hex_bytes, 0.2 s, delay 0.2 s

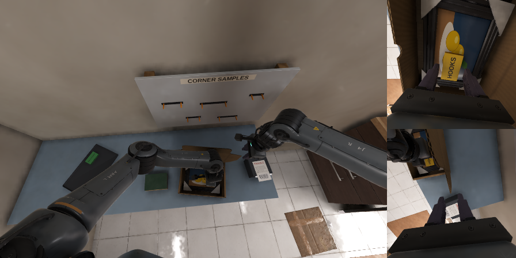R 249 638 195, -9 100 1, 8 0 100, 31. L 92 862 109, 0 100 3, 9 -3 100, 58. Base. Head 15 63. Camera 916, 0 89 45, 100 0 0

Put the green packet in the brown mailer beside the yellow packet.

800800800800800800AC39D882C7437FA7F79264F5800800800800800
